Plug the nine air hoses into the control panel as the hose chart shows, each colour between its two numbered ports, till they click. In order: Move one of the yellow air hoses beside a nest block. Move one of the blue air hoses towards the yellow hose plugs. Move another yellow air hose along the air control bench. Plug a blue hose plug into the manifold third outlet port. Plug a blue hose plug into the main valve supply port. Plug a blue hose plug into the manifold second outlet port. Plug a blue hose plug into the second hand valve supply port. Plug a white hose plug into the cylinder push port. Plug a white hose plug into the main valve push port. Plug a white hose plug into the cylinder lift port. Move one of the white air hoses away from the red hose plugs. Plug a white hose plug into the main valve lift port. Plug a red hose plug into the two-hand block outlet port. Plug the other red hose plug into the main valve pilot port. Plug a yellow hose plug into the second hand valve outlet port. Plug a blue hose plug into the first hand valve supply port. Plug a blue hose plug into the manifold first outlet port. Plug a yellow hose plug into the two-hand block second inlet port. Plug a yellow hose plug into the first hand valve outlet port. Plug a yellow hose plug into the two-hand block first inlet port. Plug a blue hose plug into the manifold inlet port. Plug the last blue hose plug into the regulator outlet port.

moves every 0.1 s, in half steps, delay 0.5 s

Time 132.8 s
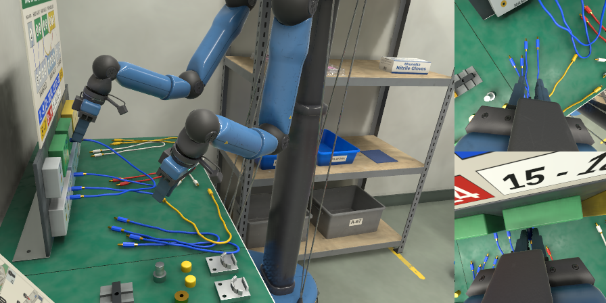C523 R396608504461591488471500596012e473574565 L469618448459589520542499591024e539592495

R504498502
hold
hold
R504498502500500500512
hold
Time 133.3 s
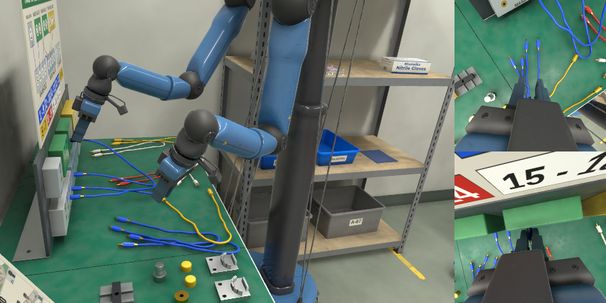C523 R396608504461591488471500596012e474575565 L468618447459589520542499591024e539592495

hold
hold
hold
hold
R506490501
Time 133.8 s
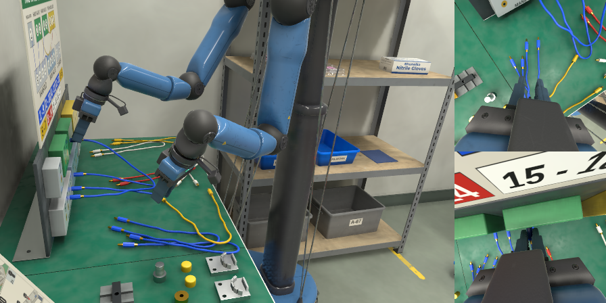C523 R396608504460591488471500596012e474575566 L468618447459589520542499591024e539592495

R518472506
R544464514
R576470521
R590486539502500499500
R582504555502498496500
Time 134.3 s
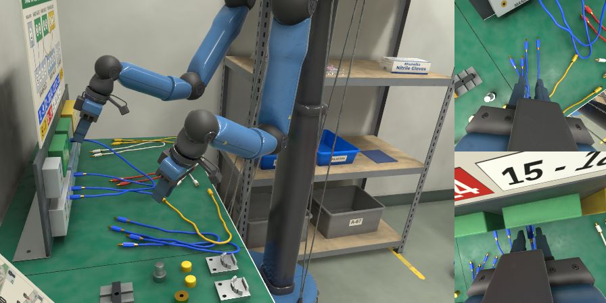C523 R397607504460591488471500596024e475575566 L468618447459589520542499591024e539592495

R549522571503496490500
R501538581504494486500
R467548587506492485500
R457550588504492486500
R456550586504492489500
